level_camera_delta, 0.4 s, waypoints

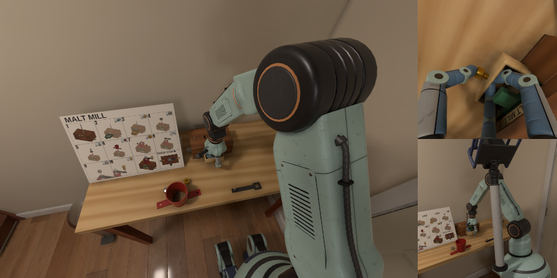R 29 621 384, 1 100 -2, -20 2 98, 20, tips 0 -27 145, 9 11 141, -9 11 141. Base. Camera 1457, 0 77 63, 100 0 0

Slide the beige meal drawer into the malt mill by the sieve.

R500500502500500500486t500509497i498494498m502494498 B500500500
